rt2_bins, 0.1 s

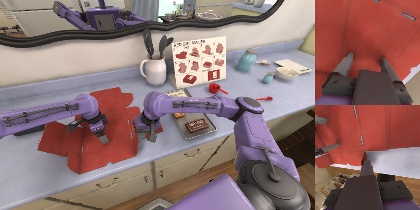R 396 -71 61, 5 40 -92, -10 -91 -40, 0. L 519 81 15, 0 0 -100, -100 -6 0, 83. Base. Camera 118 -34 551, 63 -29 -72, -42 -91 0

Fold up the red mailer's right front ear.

0 129 136 126 121 129 128 255 128 128 128 128 128 128 27 128 128 128
